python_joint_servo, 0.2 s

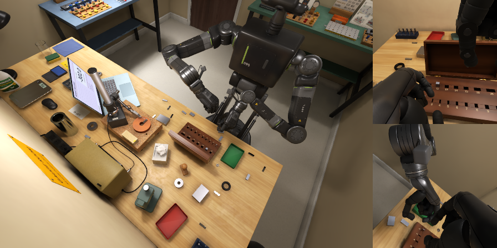R joints 66 40 -57 108 101 -74 -35, 393 -61 997, -3 13 -99, -9 99 13, 10, tips 15 29 124, 16 65 125, 7 44 74, -10 40 66, -22 39 59. L joints 42 25 -73 130 1 -97 114, 382 1 891, 25 -47 -85, -90 -44 -2, 14, tips 17 -27 106, 17 -67 108, 6 -43 74, -10 -41 66, -21 -39 59. Torso joints 303. Base. Camera 926 139 1712, -45 -29 -84, -59 80 4
right.servo_j([1.154, 0.705, -0.998, 1.882, 1.769, -1.286, -0.607])
right.gripper.move(0.010)
right.move_thumb(0.015, 0.029, 0.124)
right.move_index(0.016, 0.065, 0.125)
right.move_middle(0.007, 0.044, 0.074)
right.move_ring(-0.010, 0.040, 0.066)
right.move_little(-0.022, 0.039, 0.059)
left.servo_j([0.725, 0.444, -1.268, 2.272, 0.020, -1.697, 1.994])
left.gripper.move(0.014)
left.move_thumb(0.017, -0.027, 0.106)
left.move_index(0.017, -0.067, 0.108)
left.move_middle(0.006, -0.043, 0.074)
left.move_ring(-0.010, -0.041, 0.066)
left.move_little(-0.021, -0.039, 0.059)
torso.move(0.303)
base.move(0.000, 0.000, 0.000)

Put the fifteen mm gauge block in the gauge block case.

right.servo_j([1.153, 0.705, -0.999, 1.882, 1.769, -1.286, -0.607])
right.move_ring(-0.010, 0.041, 0.066)
left.servo_j([0.760, 0.523, -1.314, 2.280, 0.044, -1.563, 1.875])
left.move_thumb(0.017, -0.026, 0.107)
left.move_index(0.017, -0.068, 0.108)
left.move_little(-0.022, -0.039, 0.059)
